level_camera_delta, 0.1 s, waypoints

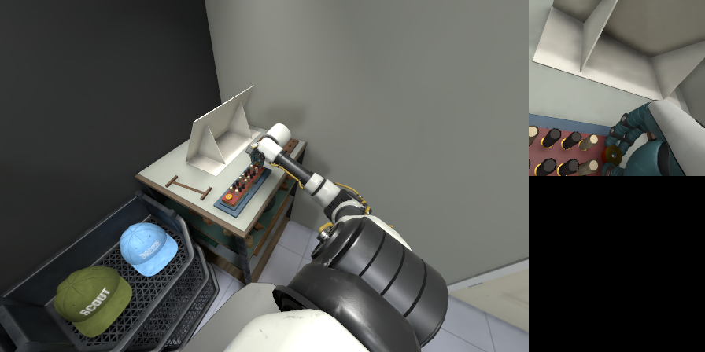R -22 538 595, 0 100 0, -56 0 83, 15, tips 15 32 124, 25 63 126, 6 61 125, -10 40 61, -21 40 55. Base. Head -46 45. Camera 603, 1 72 69, 100 -1 0

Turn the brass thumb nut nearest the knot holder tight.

R500500499501524500486t502517495i497489496m500492497r500501497l500500498 B500500500 E505500
